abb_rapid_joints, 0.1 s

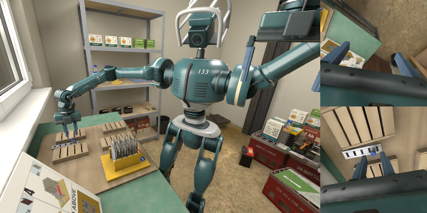R joints 84 63 -101 73 -88 74 125, 495 -468 919, 0 0 -100, -90 44 0, 32. L joints -12 134 37 96 136 -101 30, 372 309 1306, 0 0 -100, 0 100 0, 110. Torso joints 452. Base. Camera 755 288 1350, -76 -54 -36, -59 80 5
T_ROB_R: MoveAbsJ [84.4,63.1,-100.7,72.7,-87.7,74.1,125.5], vmax, fine, tool0;
T_ROB_R: g_MoveTo 31.6;
T_ROB_L: MoveAbsJ [-11.7,134.4,36.7,95.8,136.0,-100.6,29.9], vmax, fine, tool0;
T_ROB_L: g_MoveTo 110.0;
Set_torso [452.2];
Set_base [0.0,0.0,0.0];

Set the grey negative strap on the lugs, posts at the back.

T_ROB_R: MoveAbsJ [83.4,62.3,-100.8,71.8,-87.7,73.1,125.3], vmax, fine, tool0;
T_ROB_L: MoveAbsJ [-11.8,134.4,36.7,95.8,136.0,-100.6,29.8], vmax, fine, tool0;
Set_base [-0.2,-0.1,0.0];
